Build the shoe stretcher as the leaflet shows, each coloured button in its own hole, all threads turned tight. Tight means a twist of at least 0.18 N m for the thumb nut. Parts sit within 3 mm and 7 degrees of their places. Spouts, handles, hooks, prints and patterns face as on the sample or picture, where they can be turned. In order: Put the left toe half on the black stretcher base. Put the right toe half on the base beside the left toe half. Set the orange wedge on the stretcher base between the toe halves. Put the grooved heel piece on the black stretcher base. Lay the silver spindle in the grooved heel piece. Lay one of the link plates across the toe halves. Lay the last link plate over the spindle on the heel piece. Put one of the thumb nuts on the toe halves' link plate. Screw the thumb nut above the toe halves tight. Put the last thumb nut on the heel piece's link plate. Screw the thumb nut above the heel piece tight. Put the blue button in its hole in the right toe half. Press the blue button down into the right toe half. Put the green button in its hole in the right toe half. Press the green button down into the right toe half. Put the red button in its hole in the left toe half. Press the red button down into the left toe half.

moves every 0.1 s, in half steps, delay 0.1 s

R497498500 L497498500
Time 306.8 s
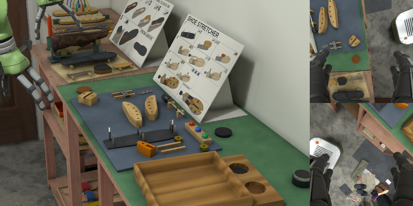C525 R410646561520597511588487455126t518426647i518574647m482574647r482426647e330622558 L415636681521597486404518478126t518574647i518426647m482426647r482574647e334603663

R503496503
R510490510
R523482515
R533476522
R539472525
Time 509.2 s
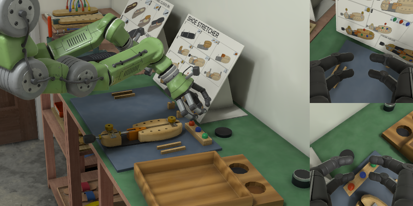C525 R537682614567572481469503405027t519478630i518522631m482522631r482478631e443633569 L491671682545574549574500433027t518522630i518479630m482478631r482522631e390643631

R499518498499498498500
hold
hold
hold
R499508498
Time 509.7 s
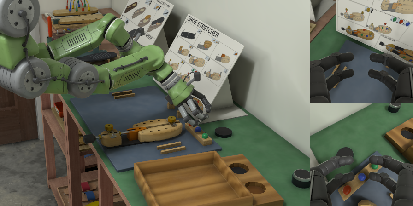C525 R538687615568570481473500404027t519478630i518522631m482522631r482478631e443634570 L490671682545574549574500433027t518522630i518479630m482478631r482522631e390643631

R499520498
R499530498
R499530498
R499526498
R499520498
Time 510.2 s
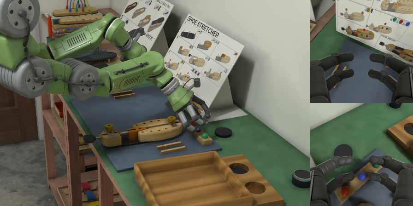C525 R538692615568571481473499404027t519478630i518522631m482522631r482478631e444635570 L491671682545574549574500433027t518522630i518479630m482478631r482522631e390643631

hold
R497504497
hold
hold
Rt500504500i500495500m500495500r500505500
hold
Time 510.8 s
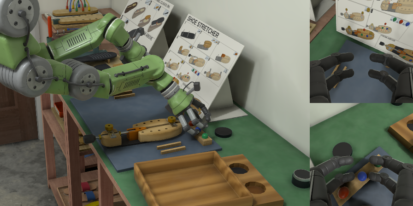C525 R538695615568570481473500404026t519479631i518521631m482521630r482479630e444636571 L490671682545574549574500433027t518522630i518479630m482478631r482522631e390643631

Rt500504500i500495500
R497502497t500503500i500495500m500495500r500505500
Rt500503500i500496500
Rt500503500m500499501r500500501
Rt500500499i500497499m500497499r500503499
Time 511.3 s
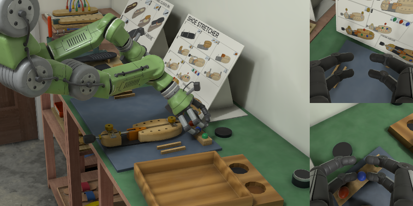C525 R538695615568571481473500404013t519485631i518514631m482516631r482484630e444636571 L490671682545574549574500433027t518522630i518479630m482478631r482522631e390643631

Rt500505495i500488493m500488493r500512493
Rt500511491i500480486m500478486r500522486
Rt500514491i500479484m500475483r500524483
Rt500508496i500488493m500477486r500522486
Rt500503500i500494497m500482490r500518490
Rt500499502i500499500m500488494r500512494
Rt500495505i500511505m500498501r500502501
Rt500495505m500498502r500502502
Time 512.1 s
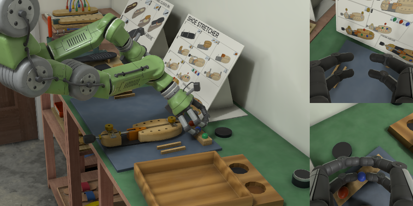C525 R538695615568571481473500404000t519491626i518504625m482515629r482485629e444636571 L490671682545574549574500433027t518522630i518479630m482478631r482522631e390643631

Ri500509505
hold
Rm500497500r500503500
R500496497m500496500r500504500
R500480497
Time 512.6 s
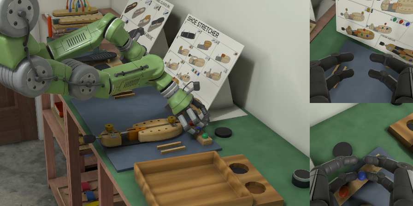C525 R538694615568571481473500404011t519486631i518514631m482516632r482484632e444636571 L490671682545574549574500433027t518522630i518479630m482478631r482522631e390643631

R488462494500496500500m500495499r500505499
R468446492501488502500m500495498r500505498
R439450488501478502500m500495497r500505497
R411464482500470500500
R404478480499466498500m500494496r500506496
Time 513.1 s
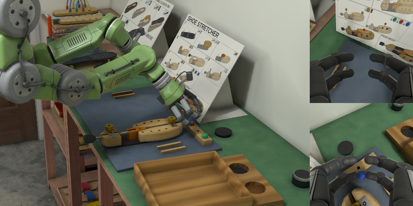C525 R526684613569571491488500401011t519486631i518514631m482515632r482485632e432638559 L490671682545574549574500433027t518522630i518479630m482478631r482522631e390644631

R414486483499468498500
R440500487502478499500m500494496
R467516494500488500500r500507496
R486520499m500493496
hold
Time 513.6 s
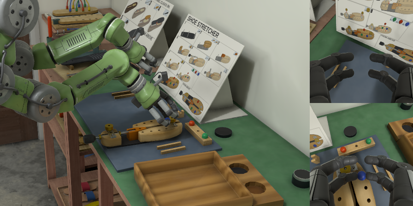C525 R512685610570571504505500400011t519486631i518514631m482515631r482485631e421641547 L491671682545574549574500433027t518522630i518479630m482478631r482522631e390643631

Rr500507496
hold
Rm500492496r500508496
hold
R499500498r500508496
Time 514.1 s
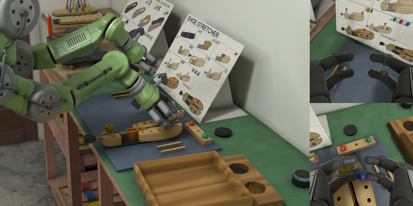C525 R512685610570571504505500400011t519486631i518514631m482515631r482485631e421641547 L490671682545574550574500433027t518522630i518479630m482478631r482522631e390643631

Rm500491496
R499504498
R499506498m500491496r500509496
R499506498m500491495r500509495
R497504500
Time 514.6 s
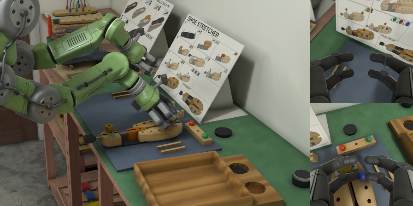C525 R512686611570571504505500400011t519486631i518514631m482515631r482485631e421641547 L491671682545574549574500433027t518522630i518479630m482478631r482522631e390643631

R497504500m500490495
R499504498r500510495
R499504498
R499504498
R499506498m500489495
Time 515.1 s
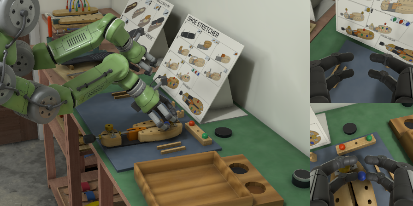C525 R512687611570571504505500400011t519486631i518514631m482515631r482485631e421642547 L490671682545574549574500433027t518522630i518479630m482478631r482522631e390643631

R499508498
R499508498
R499510498r500511495
R499512498
R499512498m500488495
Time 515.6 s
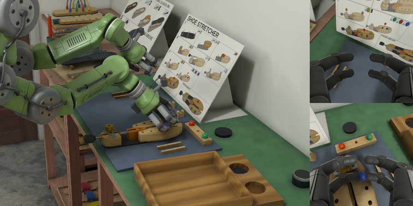C525 R512689611570571504505500400011t519486631i518514631m482515631r482485630e421642547 L490671682545574550574500433027t518522630i518479630m482478631r482522631e390643631

hold
R499498498
hold
Rm500488494r500512495
hold
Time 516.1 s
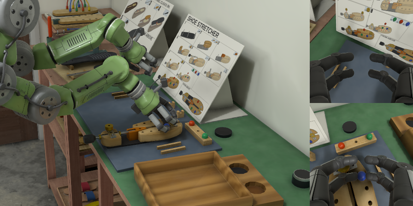C525 R512689611570571504505500400011t519486631i518514631m482515631r482485631e421642547 L490671682545574549574500433027t518522630i518479630m482478631r482522631e390643631

Rm500487494
hold
Rt500495500i500505500m500493495r500507496
Rt500492500i500508500m500497495r500503496
Rm500498495r500501496
Rm500499496r500500497
Rm500500497r500500498
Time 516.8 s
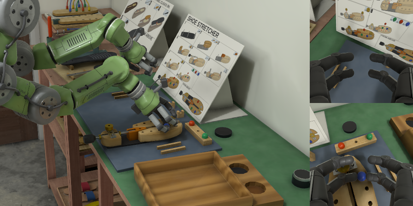C525 R512689611570571504505500400026t519478631i518521631m482516628r482484629e421642547 L491671682545574549574500433027t518522630i518479630m482478631r482522631e390643631

Rm500501499r500499499
Rm500502500r500498500
Rm500503501r500497500
Rm500504503r500496502
Rm500504504
Rm500503503
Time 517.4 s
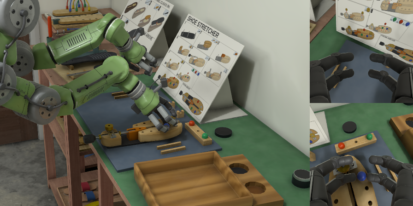C525 R512689611570571504505500400027t519478631i518521631m482519629r482480629e421642547 L490671682545574549574500433027t518522630i518479630m482478631r482522631e390643631

hold
Rr500499501
R499492498
R499482498
R499478493
R500482482
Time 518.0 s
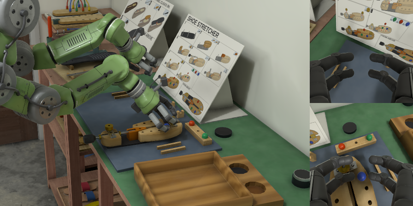C525 R512688611570571504505500400027t519478631i518521631m482521631r482479630e421642547 L491671682545574549574500433027t518522630i518479630m482478631r482522631e390643631

R500492474
R501502476
R500510482
R500516490
R497522497
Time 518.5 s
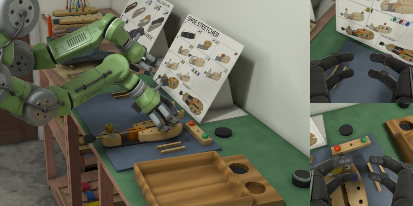C525 R513686606571571504505500400027t519478631i518521631m482521631r482479630e419642544 L490670682545574550574500433027t518522630i518479630m482478631r482522631e390643631

R497526497
R497524497r500498503
Rr500497504
R496522493r500496505
Rr500495506
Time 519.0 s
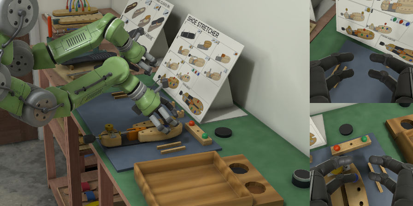C525 R513687606571570505505501400027t519478631i518521631m482521631r482481627e419642544 L490670682545574549574500433027t518522630i518479630m482478631r482522631e390643631

Rr500494507
R496514493r500494507
R496500493r500493507
R506482495r500493507
R526464497499502498500
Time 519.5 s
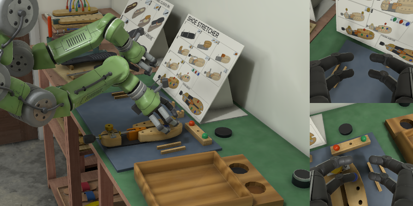C525 R513686605570571504505501400027t519478631i518521631m482521631r482478632e419642544 L490671682545574549574500433027t518522630i518479630m482478631r482522631e390644631

R554464500499506498500r500499500
R585492500499510498500r500503497
R600514499499512498500r500504496
R596518497502510499500
R576516498502508499500
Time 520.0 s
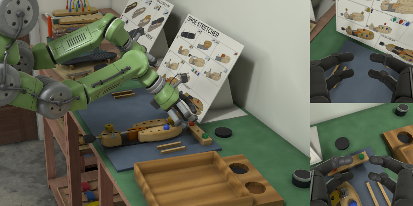C525 R532684605570571498498500400027t519478631i518521631m482521631r482477632e433639555 L490671682545574550574500433027t518522630i518479630m482478631r482522631e390643631

R551510500502506499500
R529504497
hold
R499500498
hold
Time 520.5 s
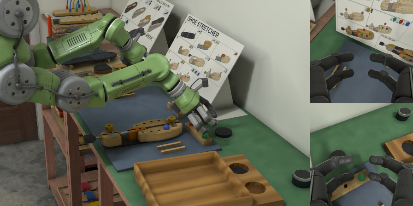C525 R543686605571571496494500400027t519478631i518521631m482521631r482478631e439638558 L490671682545574550574500433027t518522630i518479630m482478631r482522631e390643631

hold
R500510500
R500520500
R499528498
R499530498
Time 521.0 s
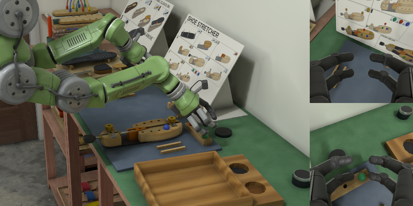C525 R543689605571571496494500400027t519478631i518521631m482521631r482478631e439639558 L491671682545574549574500433027t518522630i518479630m482478631r482522631e390643631

R497530500
R497520500
R499510498
hold
R497504497498502501500
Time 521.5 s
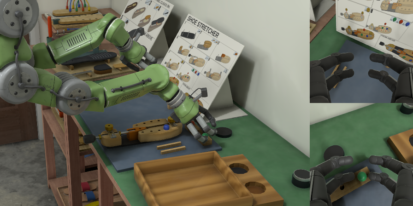C525 R543695605571571496494501400027t519478631i518521631m482521630r482478631e439640558 L490670682545574550574500433027t518522630i518479630m482478631r482522631e390643631

Rm500501500
hold
Rt500503500i500497500m500498500r500503500
Rt500505500i500495500m500496501r500505501
Ri500495500
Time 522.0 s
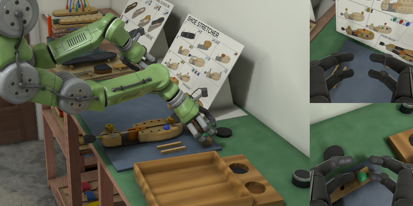C525 R543695605570571496494500400025t519479631i518520631m482521630r482479630e440640559 L490671682545574549574500433027t518522630i518479630m482478631r482522631e390643631

Rt500504500i500495500m500495501r500505501
Rt500503500i500496500m500495500r500505500
R499504498
Rt500498499i500499499m500499499r500501499
Rt500503497i500492496m500491496r500508496
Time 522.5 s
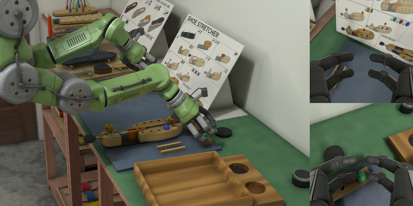C525 R543695605570571495494500400013t519485631i518514631m482516631r482484631e440640559 L490671682545574549574500433027t518522630i518479630m482478631r482522631e390643631

Rt500509494i500484490m500483490r500517490
Rt500515491i500478485m500476484r500524484
Rt500511494i500484489
Rt500496504i500510506m500499501r500501501
hold
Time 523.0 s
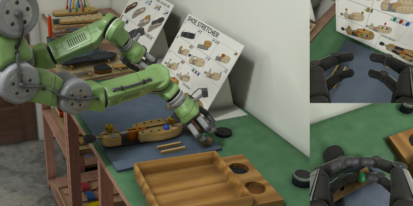C525 R543695605570571495494500400000t519492626i518504625m482515630r482485630e440640559 L491671682545574549574500433027t518522630i518479630m482478631r482522631e390643631

Rm500498501
Rr500502501
Rm500497500r500503500
R497502497m500496500
R497488497r500504500
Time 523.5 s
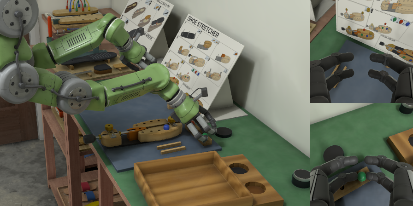C525 R543694605570571495494500400010t519487630i518513630m482516631r482484631e440640559 L490671682545574549574500433027t518522630i518479630m482478631r482522631e390643631

R493470498
R474452500m500495498
R446450500502502499500r500505498
R412462500500506500500r500505497
R391476499499508498500m500494497r500506497
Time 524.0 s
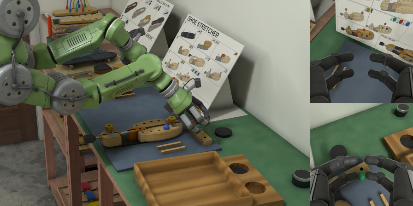C525 R535686605570571495493501400010t519487630i518513630m482516632r482484632e435640556 L491671682545574549574500433027t518522630i518479630m482478631r482522631e390643631

R383484500499508498500r500506497
R386486500500508500500m500493496r500506496
R398492501
R413500501498506501500
R443512500m500493496r500507496
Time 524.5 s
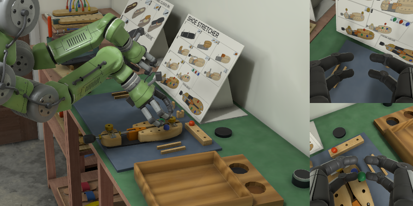C525 R504682605570570491487500401010t519487630i518513630m482515632r482485631e418641546 L490671682545574550574500433027t518522630i518479630m482478631r482522631e390643631

R469520500
hold
R496506498m500492496r500508497
R499500498
Rr500508496
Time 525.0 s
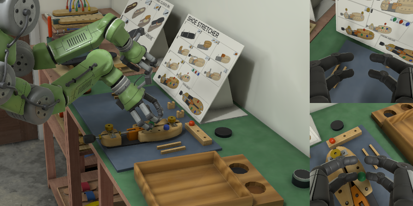C525 R500685605570571490486500401010t519487630i518513630m482515631r482485631e417642545 L491671682545574549574500433027t518522630i518479630m482478631r482522631e390643631

Rm500492495
Rm500491495r500509496
R499502498
R500506500
R500506500
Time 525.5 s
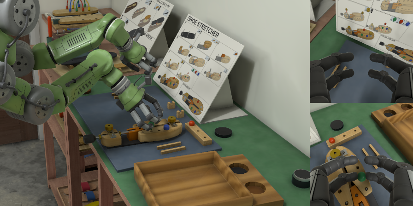C525 R501686605570571490486500401010t519487630i518513630m482515631r482485631e417642545 L490671682545574549574500433027t518522630i518479630m482478631r482522631e390643631

R499506498m500491495
R497506497m500490495r500510495
R497506500
R497506500
R499508498
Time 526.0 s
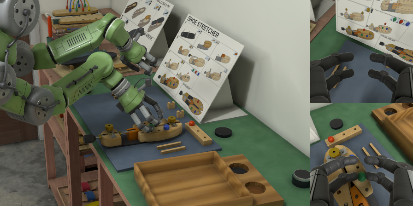C525 R500688605570571490486500401010t519487630i518513630m482515631r482485631e417642545 L490671682545574550574500433027t518522630i518479630m482478631r482522631e390643631

R499510498
R499510498m500489495r500511495
R499510498
R499498498r500511496
hold
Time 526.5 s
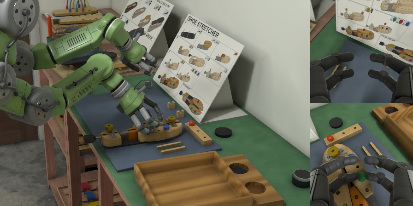C525 R500689605570571490486500401010t519487630i518513630m482515631r482485631e417642545 L490671682545574550574500433027t518522630i518479630m482478631r482522631e390643631

hold
Rr500512495
Rm500488495
hold
Rt500497500i500503500m500491495r500509495
Rt500492500i500508500m500497495r500503495
Rm500498495r500501495
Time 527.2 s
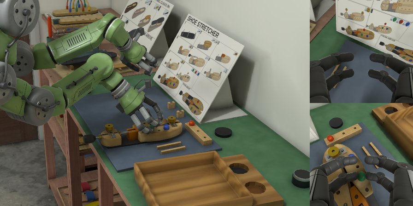C525 R500688605570571490486500401016t519484630i518516630m482515631r482485631e417642545 L490671682545574549574500433027t518522630i518479630m482478631r482522631e390643631

Rm500499496r500500496
Rm500500497r500500497
Rm500501499r500499499
Rm500502500r500498500
Rm500504502r500496502
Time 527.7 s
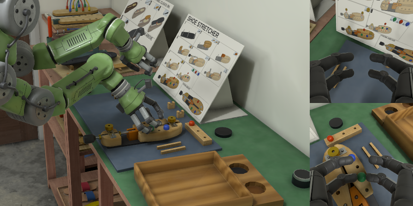C525 R501688605570571490486500401026t519479630i518521630m482516627r482483627e417642545 L490671682545574550574500433027t518522630i518479630m482478631r482522631e390643631

Rm500505503r500495503
Rm500504503r500496503
hold
hold
R499486498
R497476497
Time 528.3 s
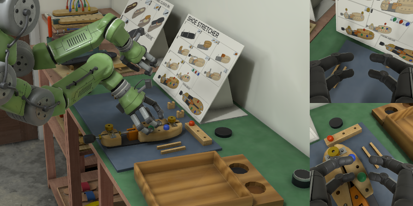C525 R501688605570571490486500401026t519479630i518521630m482521630r482479630e417642545 L491671682545574549574500433027t518522630i518479630m482478631r482522631e390643631

R496478485
R496488473500502500500
R496500473
R496510480
R497516490
